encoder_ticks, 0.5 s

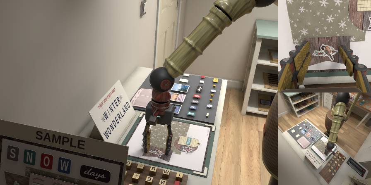R joints -30 36 31 72 0 41 121, 600 330 24, 0 -1 -100, -100 1 0, 63. Torso joints 231. Base. Camera 415 1258 729, 24 -86 -45, -96 -29 4
1705,2456,2405,2867,2043,2514,3426,63,231,0,0,2048

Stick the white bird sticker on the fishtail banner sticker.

1704,2448,2391,2890,2054,2517,3418,35,231,0,0,2048
